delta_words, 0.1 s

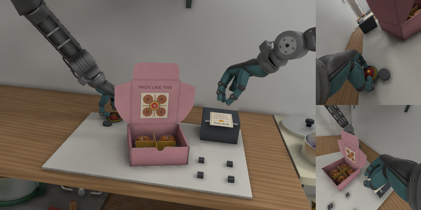R 210 313 841, -37 91 -19, -46 -1 89, 13, tips 15 33 124, 24 61 125, 6 61 125, -10 40 66. L -129 479 1039, 0 100 1, -99 0 -14, 16, tips 17 -24 107, 17 -68 108, 6 -44 67, -10 -40 59. Base. Camera 497, 2 38 93, 100 -5 0

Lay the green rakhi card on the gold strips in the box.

R left 1 close 1t500500500i500500500m500501500r500500499 L left 15 up 26 near 14 tipaway 1 ccw 6 tipleft 1 close 15t500498499i501505498m500500498r500500499 B500500500
